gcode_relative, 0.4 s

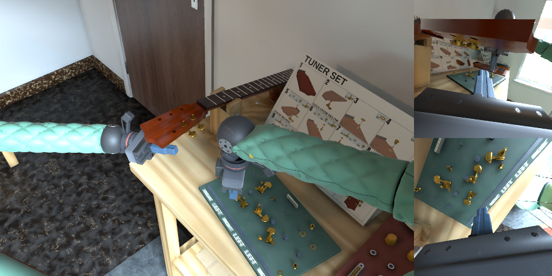R 629 -78 918, 0 0 -100, -95 -30 0, 0. L 675 128 936, 6 -98 19, -100 -6 0, 0. Base. Camera 73 -295 1719, 62 33 -71, 46 -89 -1

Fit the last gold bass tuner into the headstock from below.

T1 G91 G1 X-0.4 Y-47.5 Z-11.1 A0.2 B0.1 C29.7 S34.1
T2 G91 G1 X-0.3 Y-0.6 Z0.2
